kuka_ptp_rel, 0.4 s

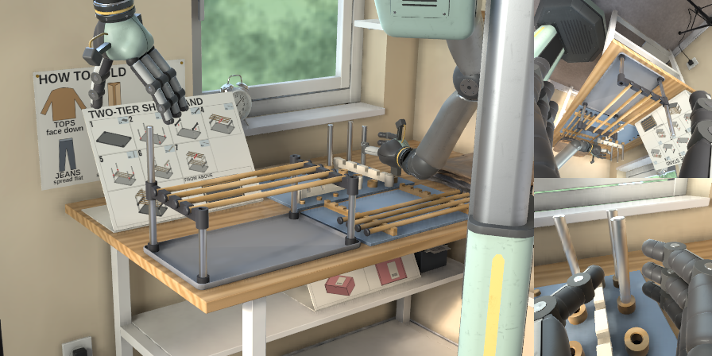R joints -23 14 20 52 40 35 140, 246 -692 101, 67 -74 0, -74 -67 -1, 36, tips 0 -27 145, 23 26 147, 0 26 147, -23 26 147. L joints 126 68 -132 108 -71 23 -60, 460 362 405, -4 -26 -96, 99 -14 0, 126, tips 0 76 145, 23 -74 147, 0 -74 147, -23 -74 147. Torso joints 927. Base. Camera -114 1518 666, 28 -92 -29, -96 -29 1

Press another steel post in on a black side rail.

R: PTP_REL {A1 3.37, A2 2.52, A3 0.61, A4 -3.35, A5 -2.22, A6 -0.44, A7 -0.47}
R: GRIP(26.1)
R: SET_thumb({thumb_x 0.0, thumb_y 4.5, thumb_z 0.2})
R: SET_index({index_x 0.0, index_y -5.1, index_z 0.1})
R: SET_middle({middle_x 0.0, middle_y -6.1, middle_z 0.1})
R: SET_ring({ring_x 0.0, ring_y -5.1, ring_z 0.1})
L: PTP_REL {A1 -0.03, A2 -0.04, A3 -0.01, A4 -0.08, A5 0.02, A6 0.03, A7 -0.04}
